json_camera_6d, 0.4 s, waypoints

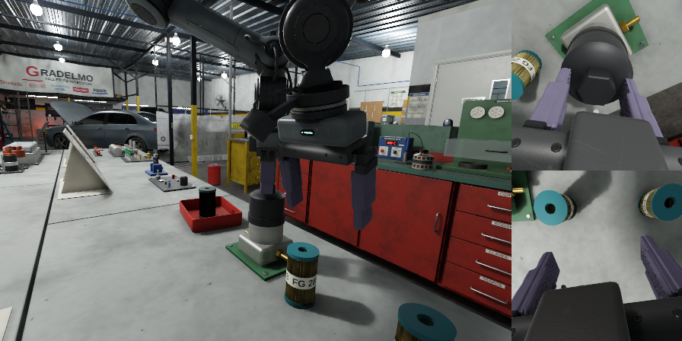R 94 47 341, 16 92 36, 69 15 -71, 93. L 29 34 594, -3 98 18, 13 -18 98, 56. Base. Camera 323, 3 -98 -18
{"right": {"position": [0.094, 0.047, 0.341], "rotation": [0.709, -0.357, 0.608, 0.687, 0.155, -0.710], "gripper": 0.093}, "left": {"position": [0.029, 0.034, 0.594], "rotation": [-0.991, -0.054, 0.122, 0.129, -0.178, 0.975], "gripper": 0.056}, "base": [0.000, 0.000, 0.000]}

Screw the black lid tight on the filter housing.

{"right": {"position": [0.094, 0.047, 0.341], "rotation": [0.709, -0.357, 0.608, 0.687, 0.155, -0.710], "gripper": 0.093}, "left": {"position": [0.029, -0.005, 0.587], "rotation": [-0.996, -0.046, 0.076, 0.083, -0.181, 0.980], "gripper": 0.071}, "base": [0.000, 0.000, 0.000]}
